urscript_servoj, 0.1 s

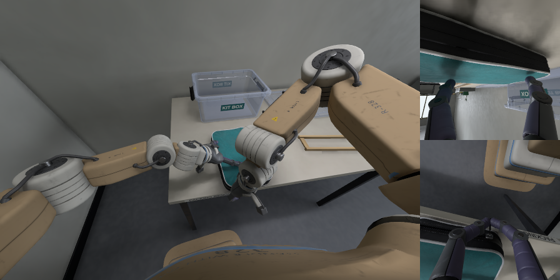R joints 100 14 -120 134 -66 -18 107, 259 -171 797, 9 1 -100, -14 99 0, 0, tips 0 -6 145, 0 6 146. L joints 69 -3 -90 79 -29 -26 -9, 424 -183 850, 33 -71 -62, 91 42 0, 126, tips 0 75 146, 0 -74 147. Torso joints 454. Base. Head -15 48. Camera 102 -22 1321, 65 -17 -74, -26 -97 0
servoj([1.7436, 0.2519, -2.0953, 2.3399, -1.1459, -0.3171, 1.8703]) # right
rq_move(255) # right
set_thumb([0.000, -0.006, 0.145]) # right
set_index([0.000, 0.006, 0.146]) # right
servoj([1.2069, -0.0466, -1.5768, 1.3758, -0.4992, -0.4490, -0.1650]) # left
rq_move(0) # left
set_thumb([0.000, 0.075, 0.146]) # left
set_index([0.000, -0.074, 0.147]) # left
set_torso([0.454])
set_base([0.000, 0.000, 0.0000])
set_head([-0.2602, 0.8356])

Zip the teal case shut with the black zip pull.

servoj([1.7667, 0.2766, -2.0776, 2.3140, -1.1397, -0.2184, 1.7433]) # right
set_thumb([0.000, 0.023, 0.124]) # right
set_index([0.000, -0.035, 0.113]) # right
servoj([1.1831, -0.0508, -1.5969, 1.3475, -0.4618, -0.4395, -0.1942]) # left
set_base([0.000, 0.000, -0.0001])
